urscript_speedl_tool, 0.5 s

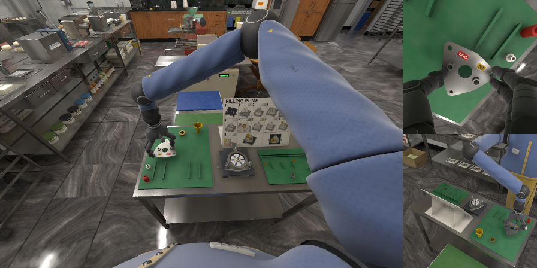R -221 649 491, 0 100 0, -85 0 -52, 95, tips 0 -60 177, 15 58 178, -15 57 178. Base. Camera 722, 0 73 68, 100 0 0

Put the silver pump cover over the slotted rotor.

speedl(in_tool([0.126, -0.144, -0.081, 0.00, 0.00, 0.00]), a=5)
rq_move(121)
set_thumb([0.000, 0.000, 0.000])
set_index([0.000, 0.000, 0.000])
set_middle([0.000, 0.000, 0.000])
set_base([0.000, 0.000, 0.000])
